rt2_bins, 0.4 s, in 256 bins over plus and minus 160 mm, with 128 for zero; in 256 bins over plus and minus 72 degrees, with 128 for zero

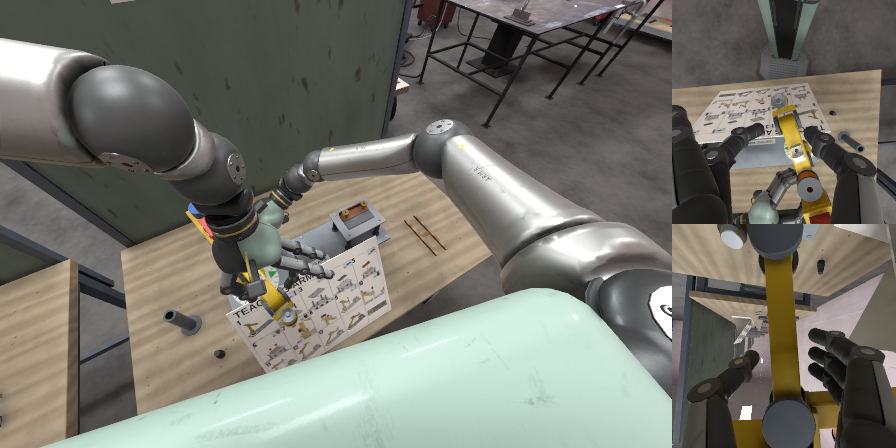R 504 134 266, -39 82 -43, -87 -48 -13, 57, tips 0 -38 145, 23 36 147, 0 36 147, -23 36 146. L 296 49 423, -24 -4 -97, -8 100 -2, 46, tips 0 33 145, 23 -102 129, 0 -31 147, -23 -102 130. Base. Camera 125 -20 835, 54 -16 -83, -28 -96 0

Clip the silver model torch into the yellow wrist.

0 121 140 122 128 128 128 147 128 129 128 128 127 128 128 127 128 128 127 128 128 128 128 128 128 128 161 128 128 128 128 128 128 128 128 128 128 128 128 128 128 128
